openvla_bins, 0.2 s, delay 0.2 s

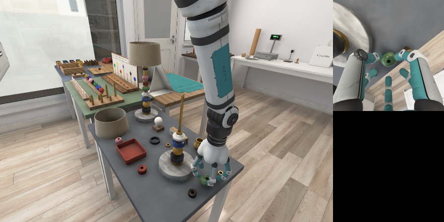R 155 229 580, -4 88 47, 48 43 -77, 59, tips 0 -38 146, 35 -11 147, 22 30 147, -22 30 147, -36 -12 146. Base. Camera 528, 4 -88 -48

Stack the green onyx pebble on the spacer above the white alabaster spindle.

128 132 130 128 128 128 95 128 128 128 128 128 128 128 128 128 128 128 128 128 128 128 128 128 128
